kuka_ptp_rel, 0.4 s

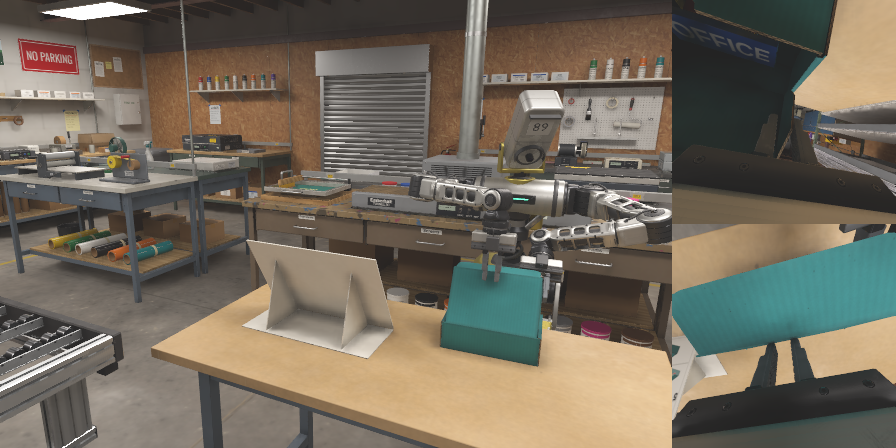R joints 101 12 -95 73 -84 87 60, 521 -24 204, 11 0 -99, -1 100 0, 20. L joints 88 33 -109 129 -162 90 109, 470 99 150, 86 3 -52, -5 100 -3, 20. Torso joints 398. Base. Camera 1789 98 638, -88 -41 -23, -42 91 0

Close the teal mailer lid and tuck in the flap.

R: PTP_REL {A1 0.02, A2 0.01, A3 0.00, A4 0.08, A5 -0.01, A6 0.00, A7 0.06}
L: PTP_REL {A1 0.85, A2 1.60, A3 1.36, A4 2.91, A5 4.83, A6 0.01, A7 -1.98}
